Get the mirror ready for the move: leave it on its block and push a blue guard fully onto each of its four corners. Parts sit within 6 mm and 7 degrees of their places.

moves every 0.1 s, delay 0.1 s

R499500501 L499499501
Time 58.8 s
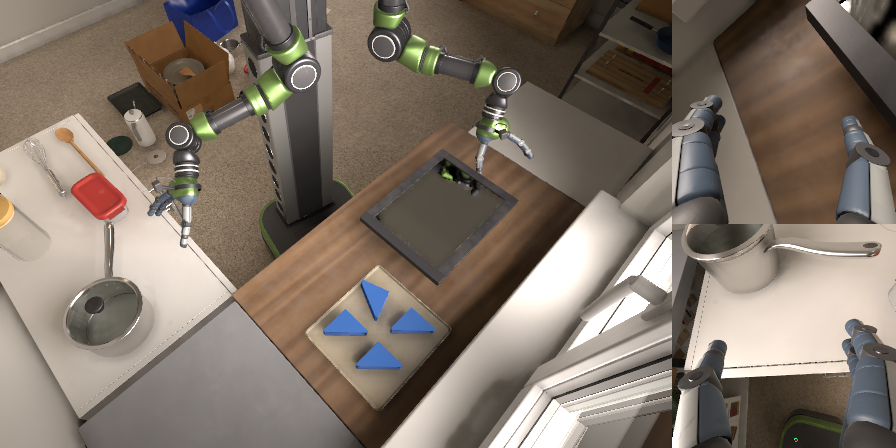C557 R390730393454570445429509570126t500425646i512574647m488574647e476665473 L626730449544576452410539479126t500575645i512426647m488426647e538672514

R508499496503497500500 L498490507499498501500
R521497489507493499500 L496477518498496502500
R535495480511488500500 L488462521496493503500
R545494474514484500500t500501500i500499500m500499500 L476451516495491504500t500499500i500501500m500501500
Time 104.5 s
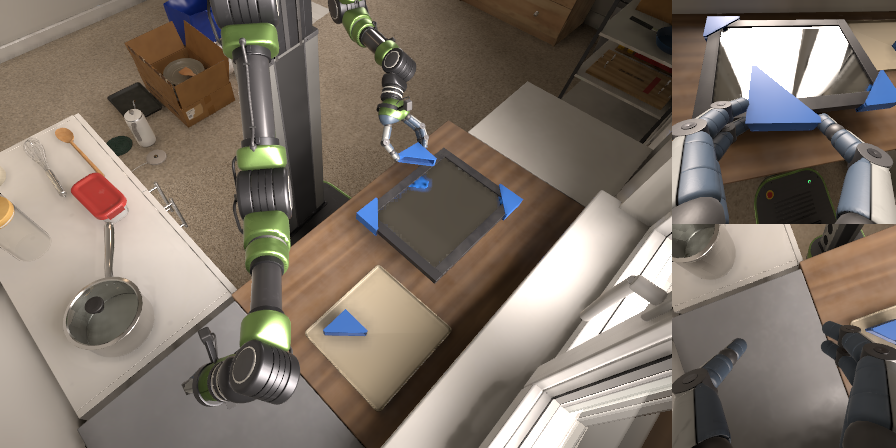C557 R455696299476588541586500550083t500449645i512549647m488549647e467658368 L556715452542561433415500447071t500544645i512455647m488456647e509682574

B504556534
B504546528
B503533521
B502519512
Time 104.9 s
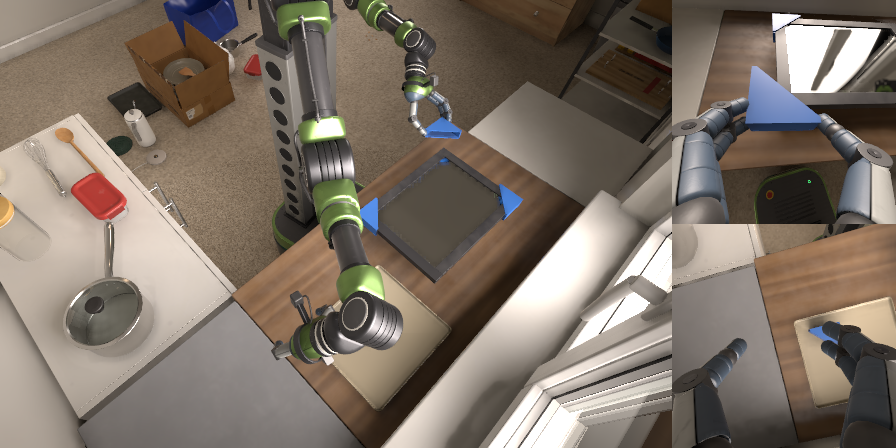C557 R488696314473588538582500558083t500449645i512550647m488549647e496658384 L576715476548561437420500440071t500544645i512455647m488456647e519682594

hold
hold
hold
hold
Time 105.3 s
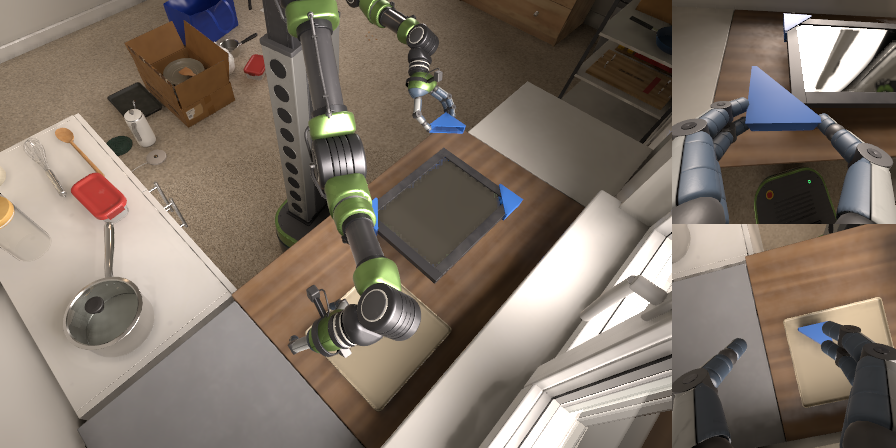C557 R492697315473588538581500559083t500449645i512549647m488549647e502657388 L577715478549561438421501439071t500544645i512455647m488456647e521682598

hold
hold
hold
hold
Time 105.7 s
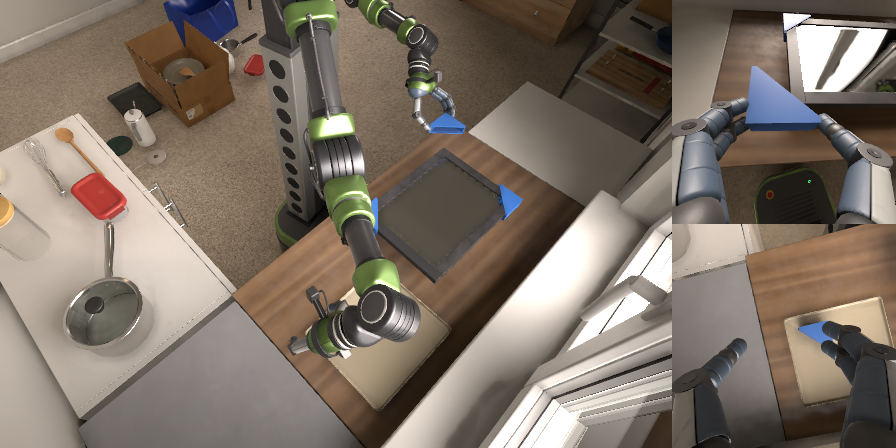C557 R492696315472588538581500559083t500449645i512549647m488549647e502658388 L578715478549561438421501438071t500544645i512455647m488456647e520682598

hold
hold
hold
hold
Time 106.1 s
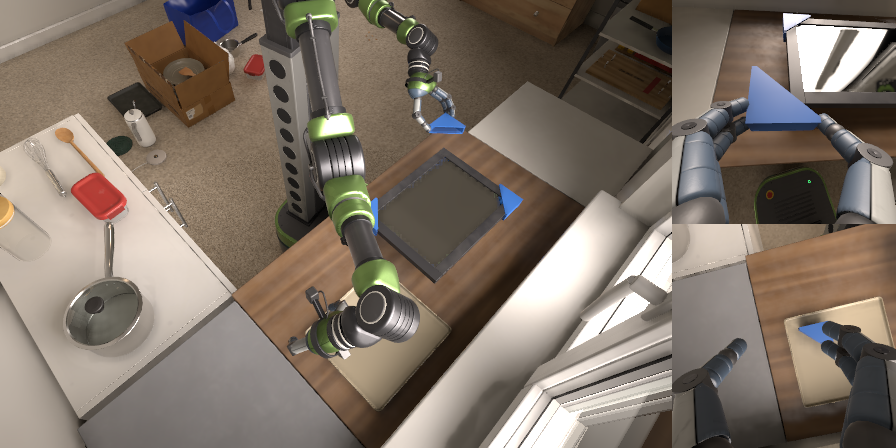C557 R492697315473588538581500559083t500449645i512549647m488549647e502658388 L577715478549561438421501439071t500544645i512455647m488456647e521682598

hold
R504512509 L499513501
R509526515 L499526500
R514541522 L498535500
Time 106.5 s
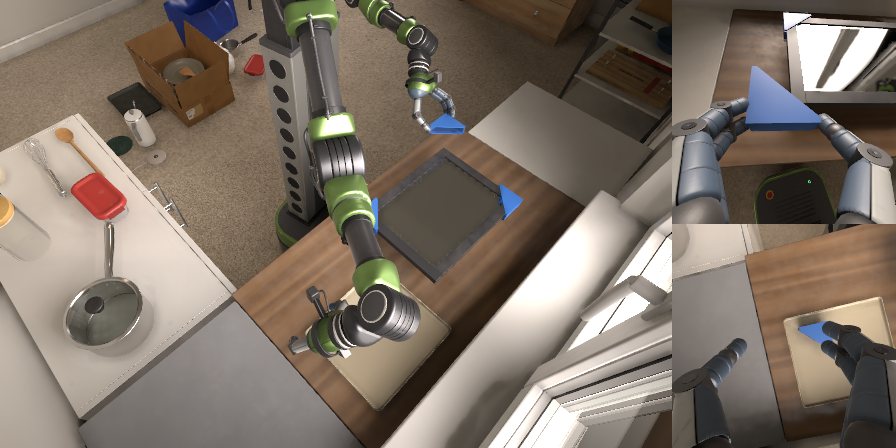C557 R493698315473588538581500559083t500449645i512549647m488549647e502658388 L578717478549561438421501439071t500544645i512455647m488456647e521682598

R518549526 L499536500
R519553528 L499531501
R519553529 L499523501
R517547526 L499514502
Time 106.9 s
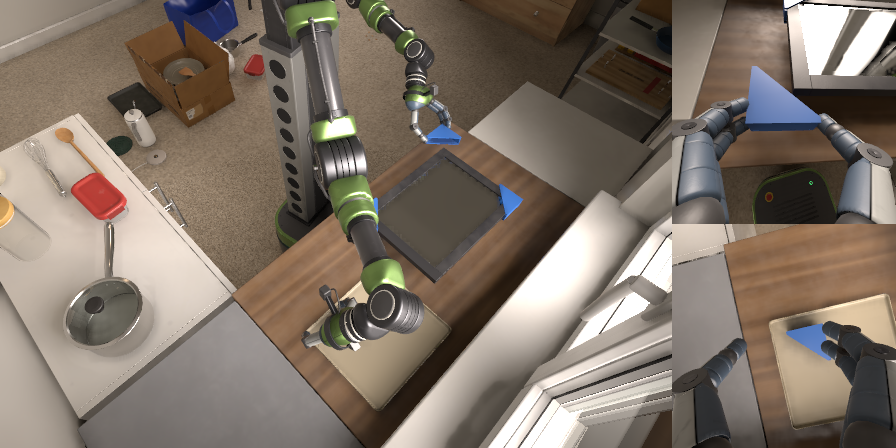C557 R498713323472588538581500559083t500449645i512549647m488549647e504665394 L577727477549561438421501438071t500544645i512455647m488456647e522683598

R515541523
R511531517
R508523514
R505513509 L500500501
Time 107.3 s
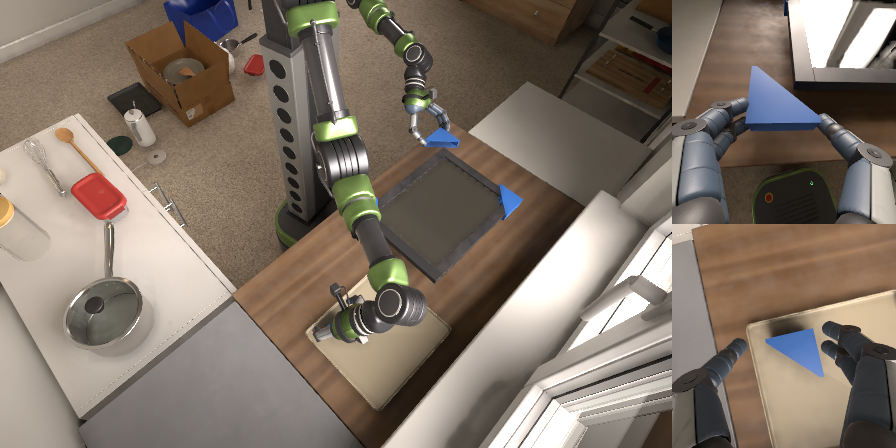C557 R502726329472588538581500559083t500449645i512549647m488549647e505671400 L577730478549561438421501439071t500544645i512455647m488456647e522683598

hold
hold
hold
hold
R500509501
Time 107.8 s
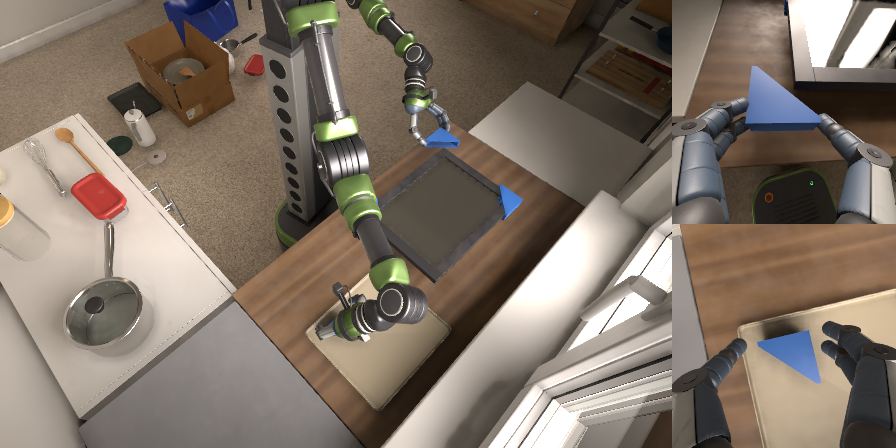C557 R503728331473588538581500559083t500449645i512549647m488549647e505672402 L577730477549561438421501439071t500544645i512455647m488456647e522683598

R500519500
R500527500
R500528501t500501500
R499524501t500505500i500498500m500497500
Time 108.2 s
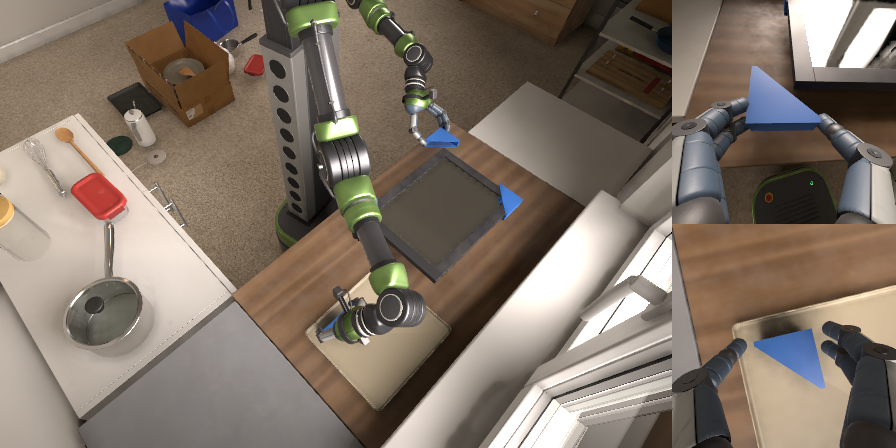C557 R503734330472588538581500559083t500449645i512549647m488549647e506671401 L577730477549561438421501439071t500544645i512455647m488456647e522683598

R499516501499501500500t500502500m500499500
R500509501t500505500i500497500m500496500
Rt500499500i500499500m500499500
R500501502m500501500
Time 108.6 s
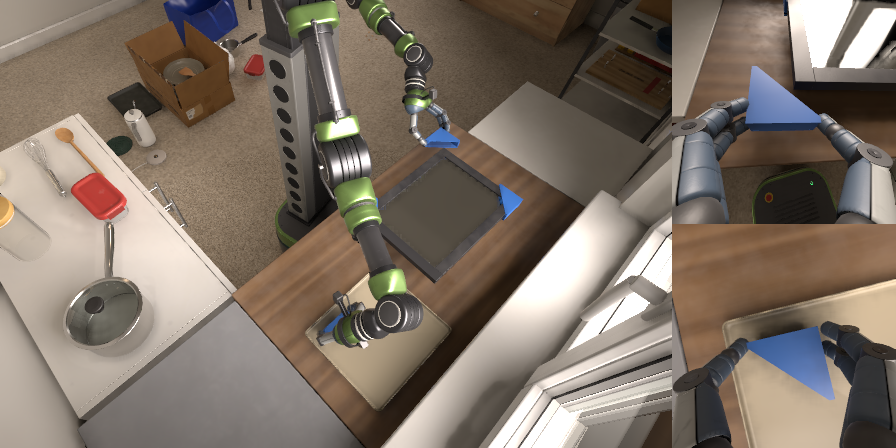C557 R503739330473588538581500558077t500453645i512547647m488547647e506669399 L577730477549561438421501439071t500544645i512455647m488456647e522683598

Rt500501500i500497500m500496500
Rt500501500i500496500m500495500
Ri500496500
Rt500502500i500500499m500499500
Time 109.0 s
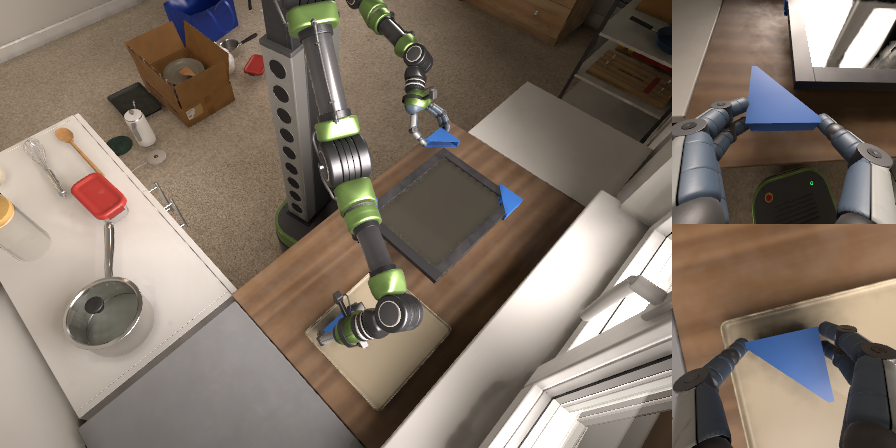C557 R503740330473588538581500558076t500452645i512545647m488545647e506670399 L577730477549561438421501439071t500544645i512455647m488456647e522683598

Rt500513500i500493500m500492500
Rt500524497i500485498m500484498
Rt500529494i500480497m500477497
R500495501t500525496i500482498m500478498
R500491501t500523497i500481498m500479498
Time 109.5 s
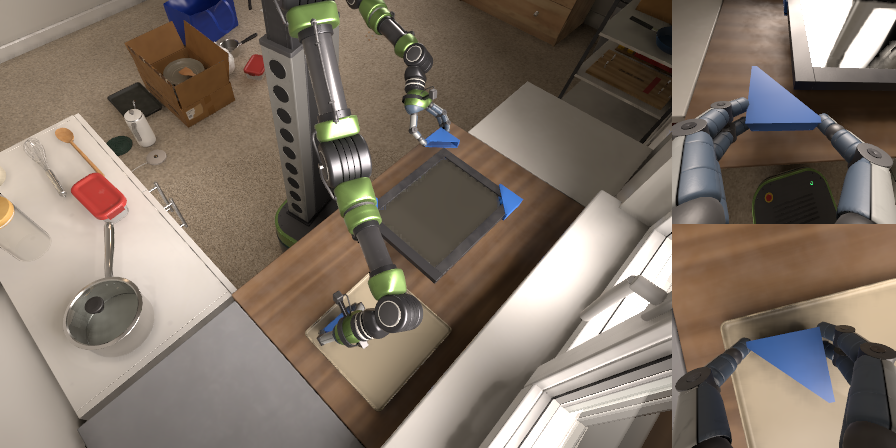C557 R503740331473588538581500558070t500456645i512543646m488545647e506670399 L577730477549561438421501439071t500544645i512455647m488456647e522683598

R500484501t500519497i500485498m500482498
R500478501t500517498i500486499m500484499
R499473502t500515499i500487499m500485499
R500472502t500514499i500488499
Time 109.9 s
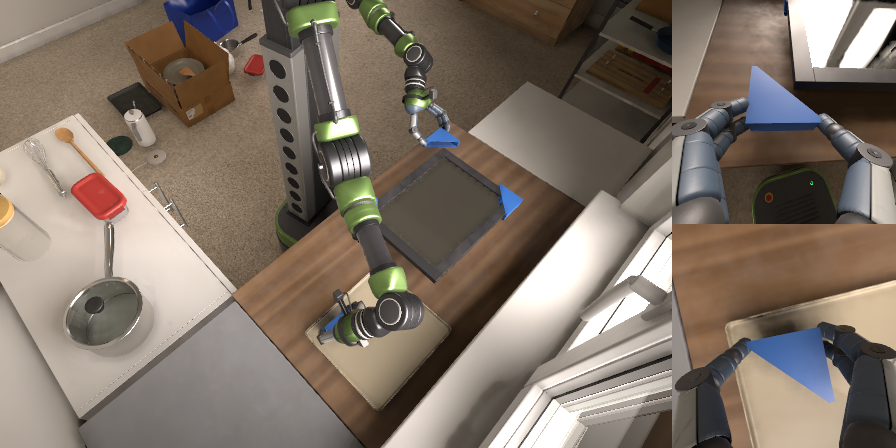C557 R503736330473589538581500558071t500456645i512543646m488545647e506670400 L577730477549561438421501439071t500544645i512455647m488456647e522683598

R499479502
Ri500489499
hold
hold
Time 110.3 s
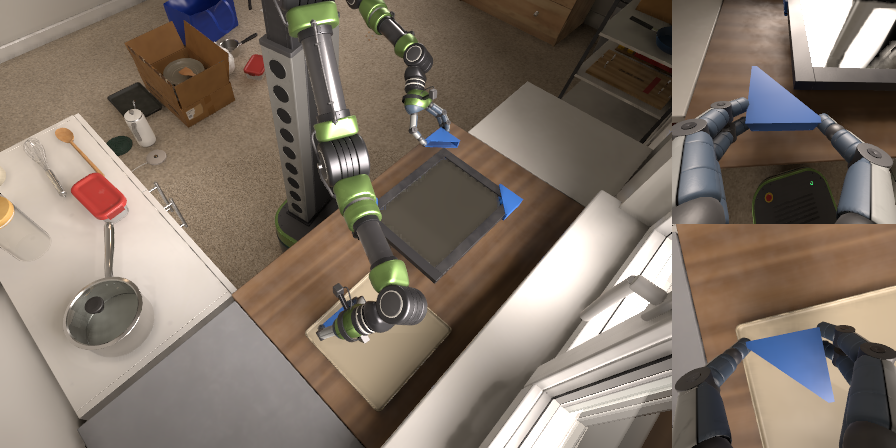C557 R503730330473589538581500558071t500456645i512543646m488545647e505672401 L577730477549561438421501439071t500544645i512455647m488456647e522683598

R500498501
hold
R501498502499499500500
R502499502493497499500
R504499504487494498500
